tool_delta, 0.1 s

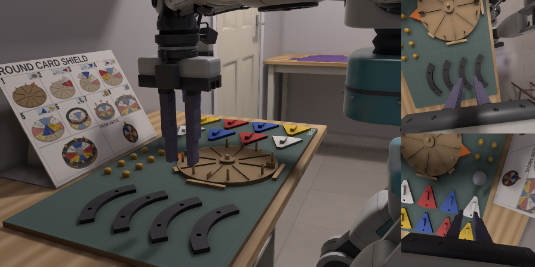R -31 235 1145, 1 100 -1, -93 1 36, 30. L -36 227 621, 0 100 0, 88 -1 -47, 30. Base. Camera 359, -1 29 96, 100 2 0

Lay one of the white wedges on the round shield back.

R503516538499500508500 L498504522500500496500 B500500500
